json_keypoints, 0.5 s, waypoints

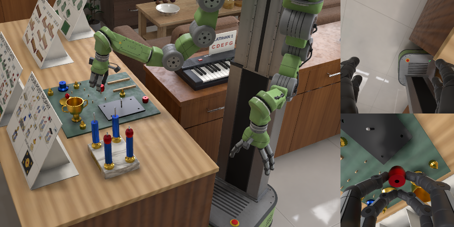R 419 -534 921, 7 -18 -98, 91 42 -1, 23, tips 18 -20 146, 18 20 146, -18 5 145, -18 -5 146. L 384 251 908, 0 0 -100, 0 -100 0, 126, tips 18 74 147, 18 -74 147, -18 -74 147, -18 74 147. Base. Camera 1532 731 1956, -65 -49 -58, -63 78 4
{"right": {"points": [410.0, -512.2, 1038.9, 399.1, -542.8, 921.4, 438.4, -524.6, 921.0], "thumb": [18.1, -19.6, 146.3], "index": [18.4, 19.7, 146.0], "middle": [-18.4, 5.5, 145.4], "ring": [-18.4, -5.1, 145.7]}, "left": {"points": [383.8, 251.2, 1028.0, 383.6, 178.3, 907.9, 383.6, 324.4, 908.1], "thumb": [18.4, 74.0, 146.6], "index": [18.4, -74.1, 146.5], "middle": [-18.4, -74.1, 146.5], "ring": [-18.4, 74.1, 146.5]}, "base": [0.0, 0.0, 0.000]}

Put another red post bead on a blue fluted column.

{"right": {"points": [536.4, -404.1, 1102.7, 549.2, -431.1, 985.6, 566.3, -408.4, 985.7], "thumb": [18.1, -6.0, 141.5], "index": [18.4, 0.3, 138.2], "middle": [-18.4, -11.8, 136.0], "ring": [-18.4, 13.0, 136.3]}, "left": {"points": [383.8, 251.6, 1028.0, 383.6, 178.5, 908.0, 383.6, 324.6, 907.9]}}
